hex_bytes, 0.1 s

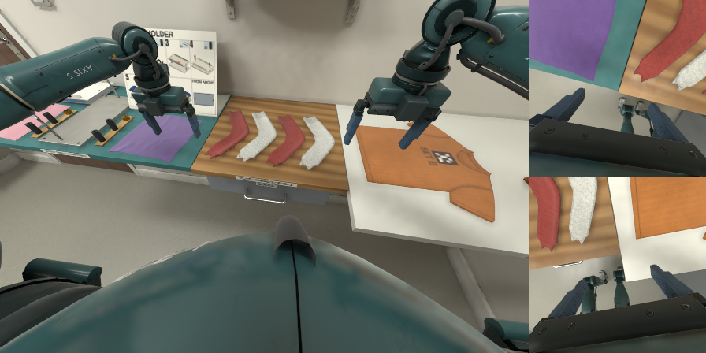R 246 254 306, 0 100 0, 99 0 -12, 110. L -253 316 420, 0 100 0, 99 0 -12, 110. Base. Camera 1281, 0 78 62, 100 0 0

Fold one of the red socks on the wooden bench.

7F17F78088007FF81D5D180381A8098017FE7E45D1800800800
